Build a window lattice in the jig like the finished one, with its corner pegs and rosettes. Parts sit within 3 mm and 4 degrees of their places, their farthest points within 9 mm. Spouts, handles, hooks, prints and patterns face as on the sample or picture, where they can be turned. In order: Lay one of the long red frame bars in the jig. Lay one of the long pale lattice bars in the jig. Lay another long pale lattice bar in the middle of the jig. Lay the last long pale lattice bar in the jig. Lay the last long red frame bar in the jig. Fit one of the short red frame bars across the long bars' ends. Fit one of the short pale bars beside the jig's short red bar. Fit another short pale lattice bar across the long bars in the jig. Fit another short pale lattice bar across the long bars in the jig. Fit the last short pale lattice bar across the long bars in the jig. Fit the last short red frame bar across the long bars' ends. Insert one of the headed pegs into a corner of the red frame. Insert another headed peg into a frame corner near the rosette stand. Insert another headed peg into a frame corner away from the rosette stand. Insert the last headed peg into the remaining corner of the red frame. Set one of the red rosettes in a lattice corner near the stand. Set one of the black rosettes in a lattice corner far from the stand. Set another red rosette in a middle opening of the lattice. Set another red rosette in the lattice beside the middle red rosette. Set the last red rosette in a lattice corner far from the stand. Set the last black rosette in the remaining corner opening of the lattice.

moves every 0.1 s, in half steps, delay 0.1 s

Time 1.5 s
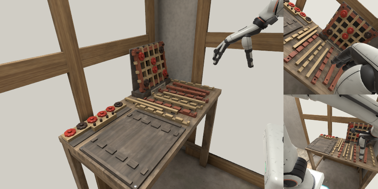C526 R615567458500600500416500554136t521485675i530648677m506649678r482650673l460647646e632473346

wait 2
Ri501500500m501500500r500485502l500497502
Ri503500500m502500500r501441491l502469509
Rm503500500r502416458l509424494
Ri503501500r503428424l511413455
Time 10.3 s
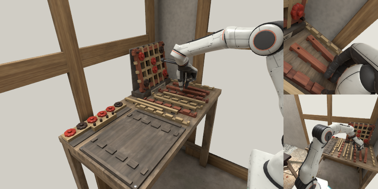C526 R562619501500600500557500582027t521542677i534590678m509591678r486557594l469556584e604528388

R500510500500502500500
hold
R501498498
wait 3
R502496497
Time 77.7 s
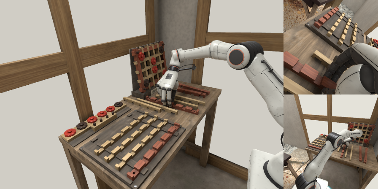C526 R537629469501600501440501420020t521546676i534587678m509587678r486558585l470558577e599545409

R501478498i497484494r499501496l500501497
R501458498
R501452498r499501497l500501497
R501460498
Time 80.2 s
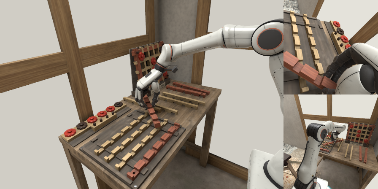C526 R497614437505600496400505494020t521546676i533587678m509587678r486560579l469560572e600524377

R439500458502536501500
R438498460502536501500
R436496459502536501500
R436496459500536500500
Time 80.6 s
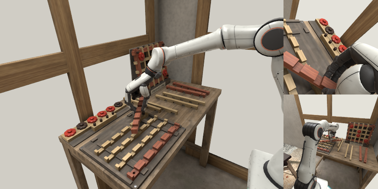C526 R485614430505600495402506518020t521546676i533587678m509587678r486560579l469560572e596524372

R436498459501534498500
R438498460503536499500
R438498460503536499500
R439500461502534501500
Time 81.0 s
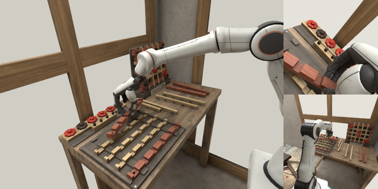C526 R469614420504600493412507547020t521546676i533587678m509587678r486560579l469560572e589527369

R448514467501528498500
R460526474501522498500
R478534486502514501500
R493534496
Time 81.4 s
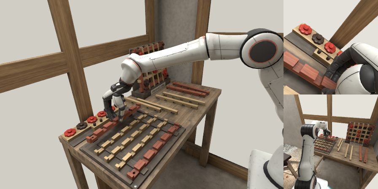C526 R460618414504600492421508561020t521546676i533587678m509587677r486560579l469560572e581531367

R502520501
hold
hold
hold
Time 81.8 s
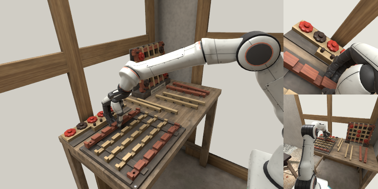C526 R459622414504600493421507562020t521546676i533587678m509587677r486560579l469560572e581531367

hold
R503496502
hold
R503496502
hold
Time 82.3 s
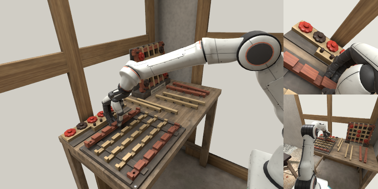C526 R460622415503600493421507561020t521546676i533587678m509587677r486560579l469560572e581531367

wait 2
R503498499502500501500
R504498498502500504500
R504502498t502531489i498484495r500501500
R503506499
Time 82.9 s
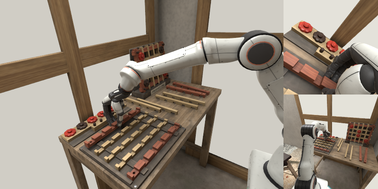C526 R460622414502600494421505562020t521546676i533587678m509587678r486561579l469560572e582530367

R502506501501500498500
R502504504504500498500
R501500503504500500500
R501500503503500502500
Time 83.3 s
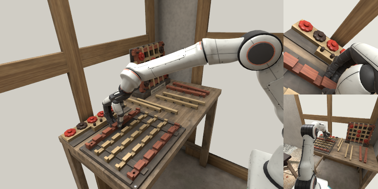C526 R460623415503600496421505562020t521546676i534587678m509587678r486561580l469560572e581531367

R501500503504500505500
R501502503505500508500
R503502499506500509500
R504502498506500509500
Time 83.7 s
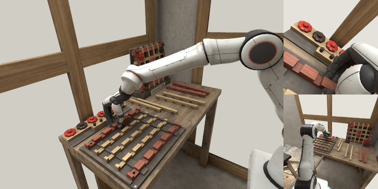C526 R459624415498600499421499562020t521545676i534586678m509586677r486561580l469560572e583529366

R503504499
R503504499
hold
hold
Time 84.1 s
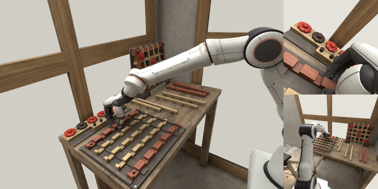C526 R459625415496600500422497562020t521545676i534586678m509587677r486561580l469560572e584529365

R502500501t501524492i498488496m500489495
Rt500508498i499496499m500496499
Rt500499500i500501500m500501500
Rt500499500i500501500
Rt500499500i500502500m500502500
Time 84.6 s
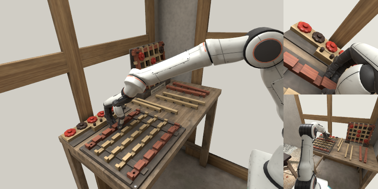C526 R459625415496600500422497562024t521543676i533588678m509588678r486561580l469560572e584529365

Rt500498500i500502500m500502500
Rt500496500i500506500m500505500r500499502l500499502
Rt500495500i500505500r500500505l500500504
Rt500498500r500498505l500498505
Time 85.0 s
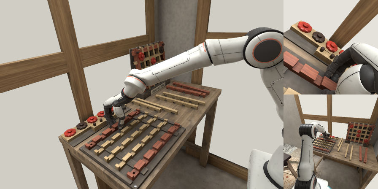C526 R459625415496600501421497562032t521539676i533593678m509592678r486560582l468559574e584529365

Rr500497509l501497508
hold
Rr499501505l501500504
Rr500500503l501500502
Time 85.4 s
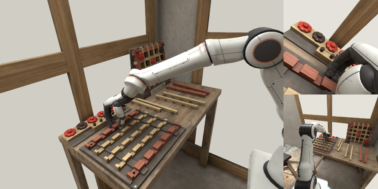C526 R459625415496600501421497562033t521539676i533594678m509593678r486558590l469556582e584529365

Rr500500503l501500502
R503494499r500499502
R503478499r500499502l500499501
R502458501
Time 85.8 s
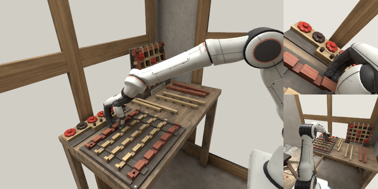C526 R459625415496600501421497562033t521539676i533594678m509593678r486558593l470556584e584528365

R502440501
R502432501
R503442499
R503456499
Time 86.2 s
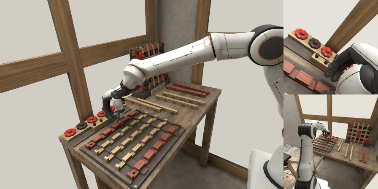C526 R459611415496600501422496562033t521539676i533594678m509593678r486557594l469555584e587527364

R502476501
hold
hold
hold
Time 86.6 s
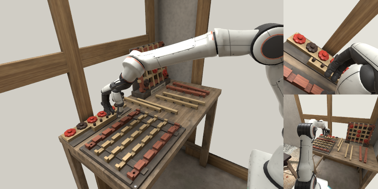C526 R459608415496600501421497562033t521539676i533594678m509593678r486557594l469555584e587526364

R503498499 B500501500
B502508500
B506522500
B509537500
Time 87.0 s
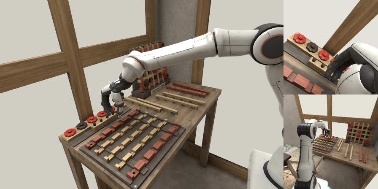C526 R458608414496600500422496562033t521539676i533594678m509593678r486557594l469555584e584526361

B512548500
B513553500
B513551500
R503496499 B511545500
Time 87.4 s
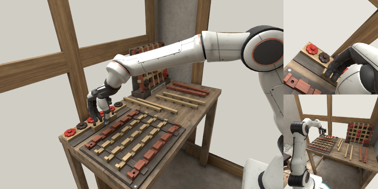C526 R440609396496600501421497562033t521539676i533594678m509593678r486557594l469555584e568526345

B508535500
B505521500
hold
hold
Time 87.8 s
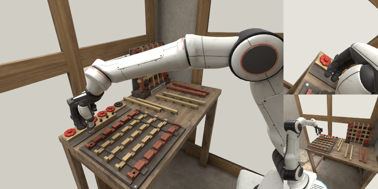C526 R432608388496600501421497562033t521539676i533594678m509593678r486557594l469555584e560526338

hold
hold
hold
hold
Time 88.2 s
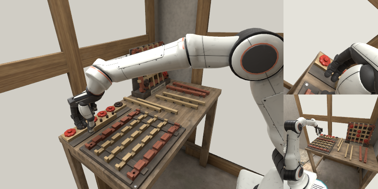C526 R432608389496600501421497562033t521539676i533594678m509593678r486557594l469555584e560526338

hold
R519498515500506500500
R537500531500512500500
R555500547500516500500
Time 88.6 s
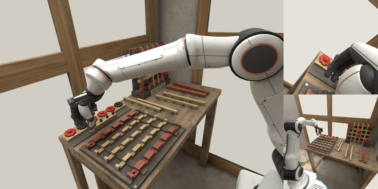C526 R435608391496600501423497564033t521539676i533594678m509593678r486557594l469555584e562525338

R569500559500520500500
R578498567500524500500
R582500569498526499500
R582502569499526497500
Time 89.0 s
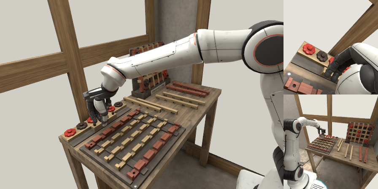C526 R450609404496600501435497576033t521539676i533594678m509593678r486557594l469555584e571521339

R582502569499526497500
R581500571501526498500
R582500572501526498500
R583500570501526498500
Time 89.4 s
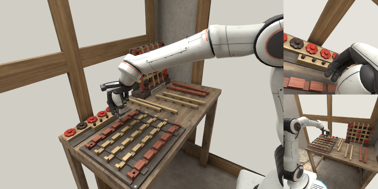C526 R468609419496600501451497587033t521539676i533594678m509593678r486557594l469555584e577519340

R582502569499526497500
R582500569499526497500
R583502570501526498500
R581500571501526498500
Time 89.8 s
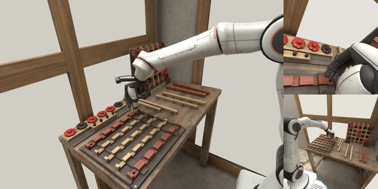C526 R488610436496600500471499596033t521539676i533594678m509593678r486557594l469555584e582518341

R579500570502526497500
R579500570502526497500
R582500569499526497500
R582500569499526497500
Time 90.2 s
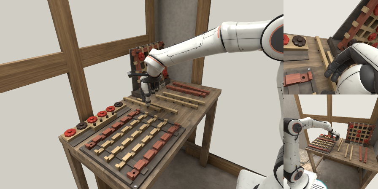C526 R504611449497600501488499599033t521539676i533594678m509593678r486557594l469555584e584519345

R582502569501526498500
R581502571501524498500
R581500571501526498500
R582500569501526498500
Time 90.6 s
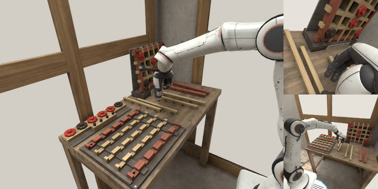C526 R524611467497600500510500599033t521539676i533594678m509593678r486557594l469555584e585520351

R580502568501526498500
R581502571501526498500
R579500570502526497500
R580500568502526497500
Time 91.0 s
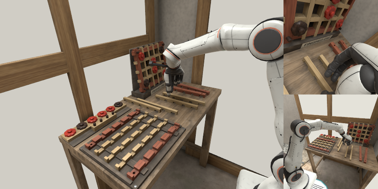C526 R542612482498600500529501596033t521539676i533594678m509593678r486557594l469555584e585523359

R582500569501526498500
R580502568501526498500
R579500570501526498500
R579500570501526498500
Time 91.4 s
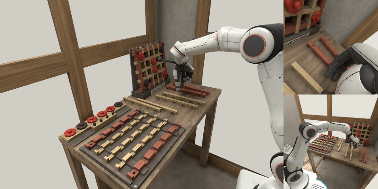C526 R560612497498600500548501588033t521539676i533594678m509593678r486557594l469555584e586529370

R578502567501524498500
R578502567501524498500
R577500568501526498500
R573502564501524498500
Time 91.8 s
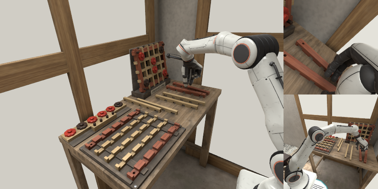C526 R576613510498600499562502579033t521539676i533594678m509593678r486557594l469555584e588540384

R564508553501520498500
R542518534501512498500
R520526517501506498500
R506518506
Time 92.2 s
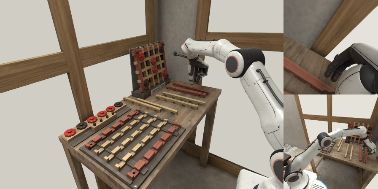C526 R588617520498600499572502570033t521539676i533594678m509593678r486557594l469555584e589550393

hold
R500496496503500499500
R500496496
hold
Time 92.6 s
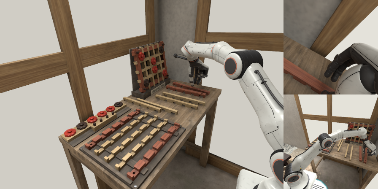C526 R588618521499600500572501570033t521539676i533594678m509593678r486557594l469555584e589549392

hold
hold
R499496497
R498496496
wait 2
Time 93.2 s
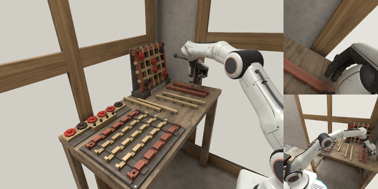C526 R588618521499600500572501570033t521539676i533594678m509593678r486557594l469555584e589549392

hold
R500514500
R501528503
R501534503501500498500
R501528503
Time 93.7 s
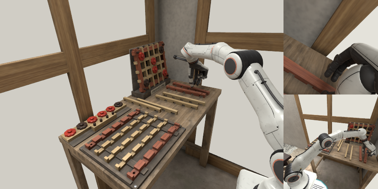C526 R588622521499600500572501570033t521539676i533594678m509593678r486557594l469555584e589550393

R500526500
R499522497
R500510496
R499500497502500501500
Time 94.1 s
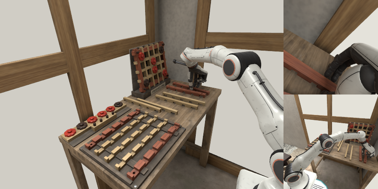C526 R588628522500600500572500570033t521539676i533594678m509593678r486557594l469555584e589551394

R501496498
Rt500502500i500496500m500497500
Rt500504500i500494500m500495500
Rt500504500i500494500m500495500
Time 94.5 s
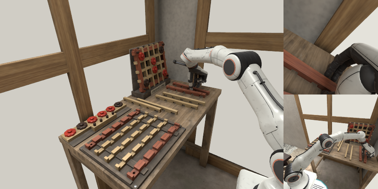C526 R588628522499600501572500570031t521540676i533592678m509592678r486557594l469555584e589551394

Rt500504500i500494500m500495500
Rt500504500i500494500m500495500
Rt501500500i500498500m500499500
Rt501513496i499494497m500496497r500501498l501500499
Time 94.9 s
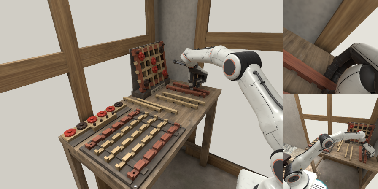C526 R588628522499600501572500570023t521542677i534586679m509587678r486557594l469555584e589551394

Rt503525492i498489495m499490495r500500496l501501496
Rt503533488i497484494m499486493r500500496
Rr500500496l501501496
Ri497483494m499485494r500500496l501501497
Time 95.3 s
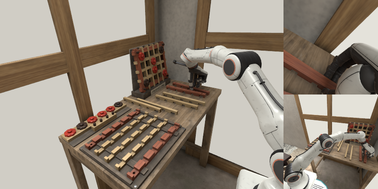C526 R588628522499600501572500570020t521545676i533586678m509587677r486557590l470556581e589551394

Rr500500496l501501497
Rr500501496l500501497
Rr500501496l500501497
R501492498
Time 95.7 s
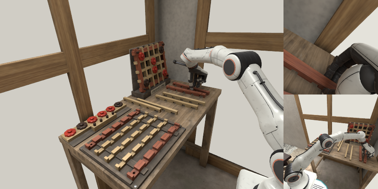C526 R588628522499600501572500570020t521545676i533586678m508586677r486558585l470558576e589551394

R499476497r499501496l500501497
R500454496
R495438490
R485436479r500502498l500501498
